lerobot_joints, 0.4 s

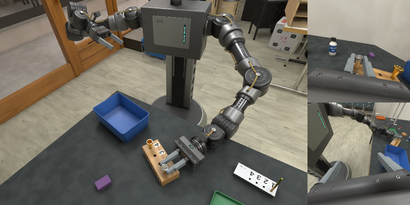R joints 63 65 -21 134 -63 39 -105, 371 -211 1016, 1 88 -48, 96 13 26, 110. L joints 74 35 -100 65 23 4 -93, 820 217 850, 83 -55 0, -55 -83 1, 24. Torso joints 554. Camera 1115 328 1434, -66 -32 -68, -38 92 -5
{"right_j1.pos": 62.8, "right_j2.pos": 65.2, "right_j3.pos": -20.9, "right_j4.pos": 133.6, "right_j5.pos": -63.4, "right_j6.pos": 39.4, "right_j7.pos": -104.9, "right_grip.pos": 100, "left_j1.pos": 73.7, "left_j2.pos": 35.4, "left_j3.pos": -100.0, "left_j4.pos": 64.7, "left_j5.pos": 23.1, "left_j6.pos": 4.0, "left_j7.pos": -93.0, "left_grip.pos": 22, "t1.pos": 554.0}

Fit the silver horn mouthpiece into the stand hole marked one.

{"right_j1.pos": 62.9, "right_j2.pos": 65.2, "right_j3.pos": -21.0, "right_j4.pos": 133.5, "right_j5.pos": -63.4, "right_j6.pos": 39.5, "right_j7.pos": -104.8, "right_grip.pos": 100, "left_j1.pos": 73.7, "left_j2.pos": 35.4, "left_j3.pos": -100.0, "left_j4.pos": 64.7, "left_j5.pos": 23.1, "left_j6.pos": 4.1, "left_j7.pos": -92.9, "left_grip.pos": 36, "t1.pos": 554.0}
